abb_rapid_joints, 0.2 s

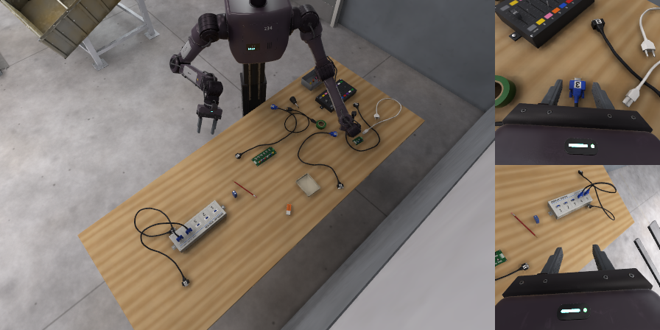R joints -16 39 -9 138 16 -89 4, 437 -303 355, 56 -32 -77, 4 -91 41, 58. L joints 12 25 0 41 14 -93 -50, 279 538 29, -65 24 -72, 35 94 -1, 58. Torso joints 939. Base. Camera 1269 -182 1505, -47 4 -88, 12 99 -2
T_ROB_R: MoveAbsJ [-16.1,38.9,-9.0,138.2,16.2,-89.0,3.7], vmax, fine, tool0;
T_ROB_R: g_MoveTo 57.9;
T_ROB_L: MoveAbsJ [11.8,24.7,0.5,41.3,14.2,-92.9,-49.7], vmax, fine, tool0;
T_ROB_L: g_MoveTo 57.9;
Set_torso [939.5];
Set_base [0.0,0.0,0.0];

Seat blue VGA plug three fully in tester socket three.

T_ROB_L: MoveAbsJ [13.3,24.3,0.3,37.6,13.7,-90.4,-49.1], vmax, fine, tool0;
